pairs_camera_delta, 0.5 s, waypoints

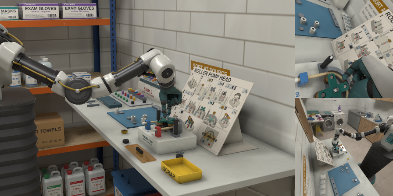R 78 56 1541, 0 97 24, 35 -22 91, 25, tips 15 19 124, 15 74 126, 6 43 74, -10 41 66, -22 39 60. Base. Camera 554, 0 -97 -24

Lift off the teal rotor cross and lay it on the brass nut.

position x=+0 y=+26 z=+6 grip=+1 thumb thumb_x=+0 thumb_y=+0 thumb_z=+0 index index_x=+0 index_y=+0 index_z=+0 middle middle_x=+0 middle_y=+0 middle_z=+0 ring ring_x=+0 ring_y=+0 ring_z=-1 little little_x=+0 little_y=+0 little_z=+0 | base forward=+0 left=+0 turn_left=+0.0
